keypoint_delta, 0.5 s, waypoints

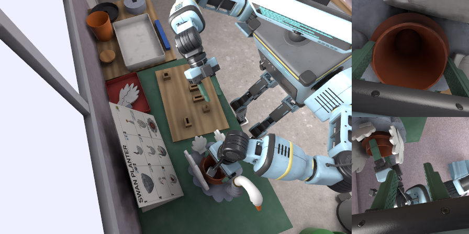R 101 666 388, 41 65 -64, 84 1 55, 40. L 112 813 156, -17 98 -12, -54 1 84, 100. Base. Camera 992, -5 91 41, 100 5 0

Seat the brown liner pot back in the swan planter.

R500500500 L500517499506499492496499508
